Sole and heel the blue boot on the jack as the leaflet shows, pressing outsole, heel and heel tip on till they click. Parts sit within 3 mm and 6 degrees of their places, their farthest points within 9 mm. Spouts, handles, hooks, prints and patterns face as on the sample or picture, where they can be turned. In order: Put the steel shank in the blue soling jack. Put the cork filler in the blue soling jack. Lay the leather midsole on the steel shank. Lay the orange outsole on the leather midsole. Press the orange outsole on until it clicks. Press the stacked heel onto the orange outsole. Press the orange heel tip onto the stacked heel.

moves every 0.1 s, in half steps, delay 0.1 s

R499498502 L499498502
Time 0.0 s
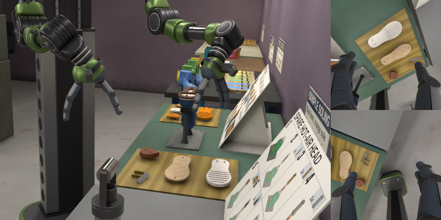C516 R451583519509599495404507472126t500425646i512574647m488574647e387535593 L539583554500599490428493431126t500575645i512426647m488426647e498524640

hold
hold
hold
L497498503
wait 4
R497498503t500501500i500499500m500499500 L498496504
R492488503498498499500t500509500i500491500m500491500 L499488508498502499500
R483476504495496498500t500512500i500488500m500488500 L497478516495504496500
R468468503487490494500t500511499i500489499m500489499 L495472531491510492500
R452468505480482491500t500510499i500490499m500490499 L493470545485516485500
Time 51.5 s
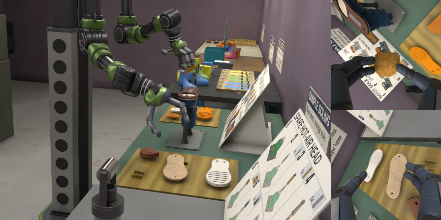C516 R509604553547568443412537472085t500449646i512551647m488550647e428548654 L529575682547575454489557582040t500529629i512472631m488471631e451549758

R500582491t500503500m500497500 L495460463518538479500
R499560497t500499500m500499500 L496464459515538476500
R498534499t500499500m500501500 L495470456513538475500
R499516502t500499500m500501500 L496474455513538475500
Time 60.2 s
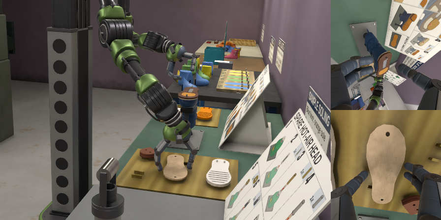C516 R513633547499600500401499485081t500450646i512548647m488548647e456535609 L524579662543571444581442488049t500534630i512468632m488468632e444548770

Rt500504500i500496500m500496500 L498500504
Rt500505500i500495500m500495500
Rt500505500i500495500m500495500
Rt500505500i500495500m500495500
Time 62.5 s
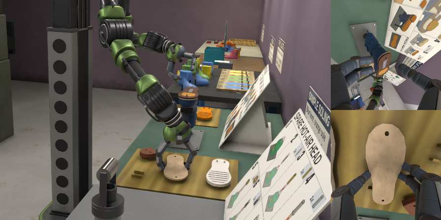C516 R513633547499600500401499485061t500459645i512541646m488533646e456535609 L524580662543571444581442488049t500534630i512467632m488467632e444547771

Lt500526515i500475515m500475515
Lt500534512i500470512m500470512
Lt500527505i500476506m500476506
hold
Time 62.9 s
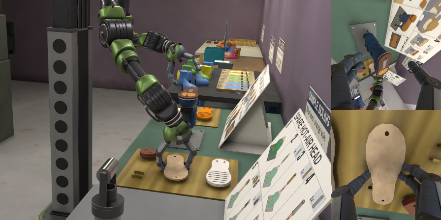C516 R513633547499600500401499485061t500459645i512541646m488533646e456535609 L524580662543571444581442488110t500565646i512438647m488438647e444547771

Lt500506499i500491499m500491499
Li500495499m500495499
hold
R499492502 L500500509500498500500t500491500i500509500m500509500
R499482502 L505504518500496500500t500488500i500512500m500512500
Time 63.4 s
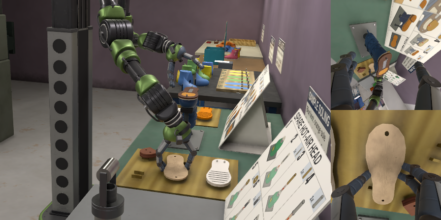C516 R513633547499600500401499485061t500459645i512541646m488533646e456535609 L524580662543571444581442488126t500575645i512427647m488427647e444547771

R498468504 L514512537504494500500t500488500i500511500m500511500
R498452504 L523520558509492500500t500489500i500511500m500511500
R498430505498502499500 L533530580514490502500t500489500i500511500m500511500
R497406512495506496500 L541538596521490503500t500489500i500511500m500511500
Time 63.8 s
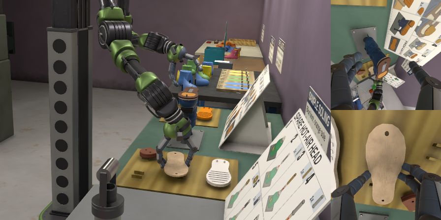C516 R513629547499600500401499485061t500459645i512541646m488533646e454537611 L527581667544572447581442489102t500560646i512441647m488441647e442547772

R497386521491512492500 L548544606524488504500t500499500i500500499m500500499
R499372532486518487500 L550546611525488507500t500495500i500503500m500503500
R500368546484522482500 L549550613525488509500t500499500i500499500m500499500
R501370557483522479500 L548552610525488509500t500496500i500504500m500504500
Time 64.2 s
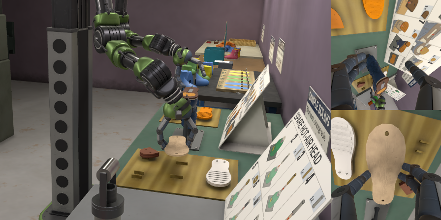C516 R513612549503600495400502490061t500459645i512541646m488533646e448543622 L534589683545579459583446487087t500552646i512448647m488448647e438546773

R499376572484522478500 L549558609524488510500
R503384584487518479500 L548562606522488510500i500502500m500502500
R504394596491516481500 L544566598519490511500t500493500i500505500m500505500
R505404603497512486500 L536566583518492510500t500499500i500502500m500502500
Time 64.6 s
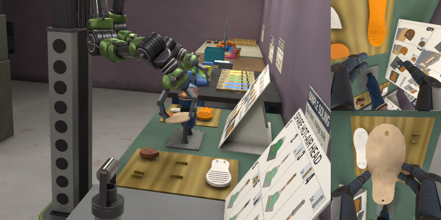C516 R514591560513598484401514502061t500459645i512541646m488533646e438548638 L543598702543586473587453486080t500549646i512451647m488451647e435546770

R506416612502510490500 L526560561513494510500t500495500i500505500m500505500
R506426621507508494500 L516548538t500502500i500499500m500499500
R507440628511504500500 L509532519i500499500m500499500
R508450630515502506500 L501518507
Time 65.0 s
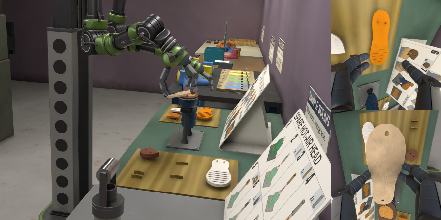C516 R515577578519597483402520508061t500459645i512541646m488533646e430549649 L548609713539590482590459486073t500545646i512455647m488455647e436547766

R509464633517498512500 L498506504
R511476636518498519500
R510492637519496521500
R510508637516494524500
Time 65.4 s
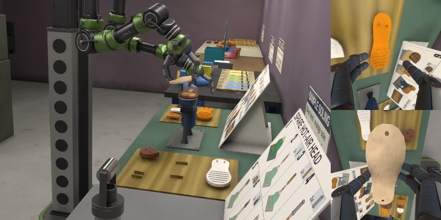C516 R517570600513599491402514510061t500459645i512541646m488533646e426548652 L548611714538591482590459486076t500547646i512454647m488454647e437547765

R508528626512492523500
R507544608510488517500
R504552580506488511500
R501548548
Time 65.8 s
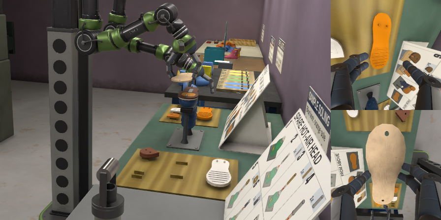C516 R519573621501600498400501507061t500459645i512541646m488533646e425548651 L548611714538591482590459486076t500547646i512454647m488454647e437547765

R499536523
R499518508
hold
R499500502
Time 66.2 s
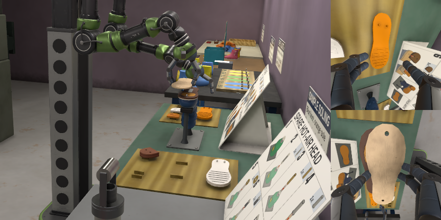C516 R519580628498600500400498503061t500459645i512541646m488533646e423548652 L548611714538591482590459486076t500547646i512454647m488454647e437547765

hold
hold
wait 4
R498500499 L499500497
hold
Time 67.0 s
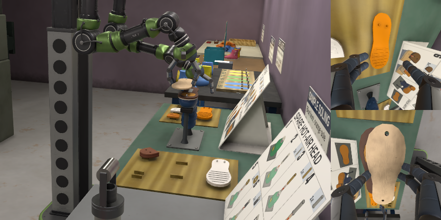C516 R519580628498600500400498503061t500459645i512541646m488533646e423548652 L548611714538591482590459486076t500547646i512454647m488454647e437547765

hold
hold
R507502499
R517506496
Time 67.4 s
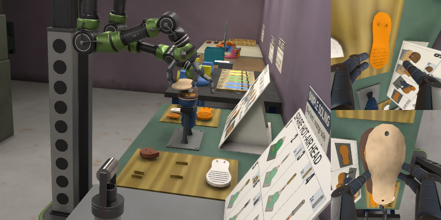C516 R519581628498600500400498503061t500459645i512541646m488533646e423548652 L549612714538591482590459486076t500547646i512454647m488454647e437547765

R528512495
R534516493
R527516494501500498500
R515512496 L499498502
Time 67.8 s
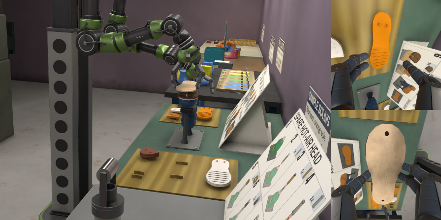C516 R524583627498600500400498503061t500459645i512541646m488533646e427549651 L549612714538591482590459486076t500547646i512454647m488454647e437547765

R503512499
R499510502
R497512501
R497512501
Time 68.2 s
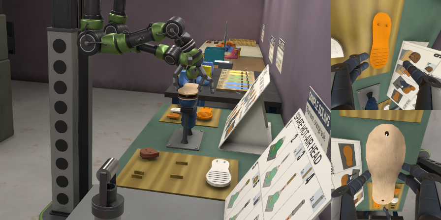C516 R526585626499600500400499503061t500459645i512541646m488533646e428549650 L549611714538591482590459486076t500547646i512454647m488454647e437547765

R497510501
R497508501
hold
R498502499
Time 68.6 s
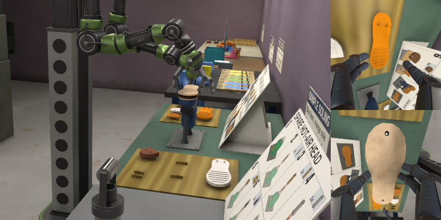C516 R526587627499600500400499503061t500459645i512541646m488533646e427549650 L549611714538591482590459486076t500547646i512454647m488454647e437547765

hold
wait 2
Rt500505500i500496500m500496500
Rt500499500i500499500m500499500
Rt500499500i500501500m500501500
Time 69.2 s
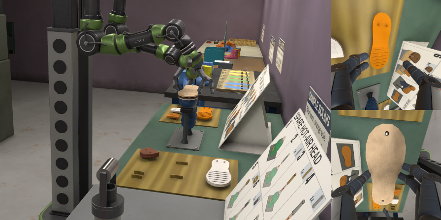C516 R526587626499600500400499503061t500459645i512541646m488533646e427549651 L549611714538591482590459486076t500547646i512454647m488454647e437547765

Rt500498500i500503500m500503500
Rt500497500i500504500m500504500
Rt500493500i500507500m500511500
Rt500495500i500504500m500512500
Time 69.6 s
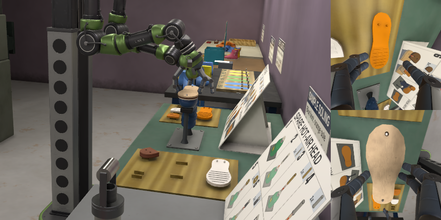C516 R526587626499600500400499503067t500456645i512544647m488536647e427549651 L549611714538591482590459486076t500547646i512454647m488454647e437547765

Rt500498500i500501500
hold
hold
R497498501 L500504500502500501500
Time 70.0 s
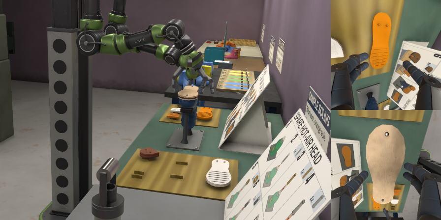C516 R526587626499600500400499503079t500451645i512548647m488547647e427549651 L549611714538591482590459486076t500547646i512454647m488454647e437547765

R497494501 L503510499502500505500
R497482501 L508520497506500511500
R499468502 L511528496509498519500
R499456493499498497500 L513538495512500527500
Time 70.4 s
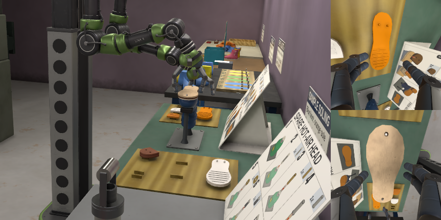C516 R525586626499600500400499503079t500451645i512547647m488547647e427549650 L549614714535592484592463485076t500547646i512454647m488454647e439548764

R499448478497496492500 L514542493515500535500
R495450461495490482500 L514546493517500540500
R494462449490482474500 L514546493517500540500
R493478442486478468500t500501500i500499500m500499500 L512544492515500535500
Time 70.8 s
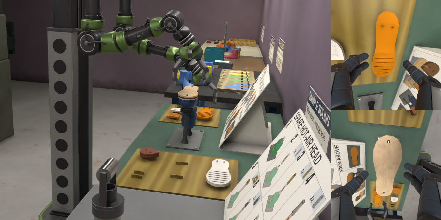C516 R526578622505600498400505499079t500451645i512547647m488547647e428549650 L552621713516598493597483483076t500547646i512454647m488454647e449549759

R493486440482476466500t500505500i500496500m500496500 L509542495513500530500
R494490439480476467500t500503500i500497500m500497500 L503538497509500519500
R494494439474476469500t500503500 L500534500
R493498440472476470500t500506500i500495500m500495500 L498530499
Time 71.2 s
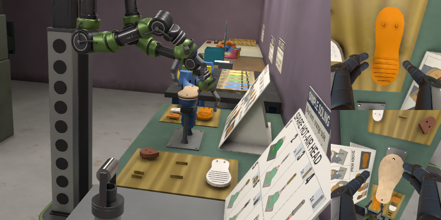C516 R525575612524597491404523484073t500455645i512545647m488545647e422548654 L553629712500600500598500482076t500547646i512454647m488454647e461548753

R495500441471476472500t500502500i500499500m500499500 L498522499
R494500443468478473500t500505500i500496500m500496500 L498514499500500500500t500496500i500505500m500505500
R495502441467478475500t500499500i500499500m500501500 L499506502
R494506443464480478500i500499500m500501500 Lt500496500i500505500m500505500
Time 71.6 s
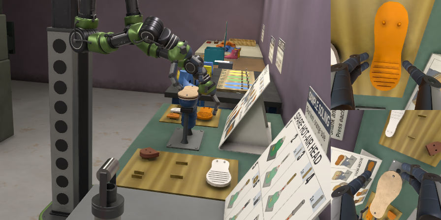C516 R525575602541589479412533467065t500459645i512542647m488542647e419548658 L553632712499600500598501482073t500545646i512456647m488456647e463548752

R496508444463480479500i500501500m500501500 Lt500496500i500505500m500505500
R497510446462482481500 Lt500495500i500505500m500505500
R496512448465484485500t500499500 Lt500495500i500505500m500501500
R497516457471490487500 Lt500501500i500505500
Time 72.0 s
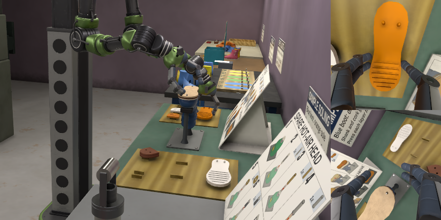C516 R525576592554578467421534450068t500457645i512542647m488542647e418547661 L553633712499600500598501482064t500541646i512462647m488459647e463548752

R497518466479494493500 Li500505500
R498516480 Li500505500
R497510488 Lt500499500i500501500
R497504497498500499500 Lt500495500i500502500m500503500
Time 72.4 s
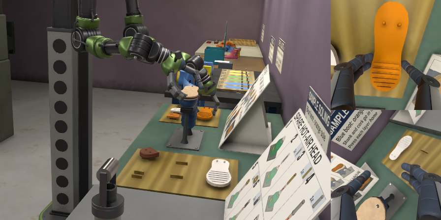C516 R525579586558571461424532443068t500457645i512542647m488542647e419547661 L553633712499600500598501482063t500543646i512466647m488459647e463548752

R498500499498500499500 Lt500491499i500504499m500505500
Li500505499m500506500
Lt500492499i500507499m500507500
R497500501 Lt500492499i500508499m500507499
R489504500497498501500 L498488499m500507499
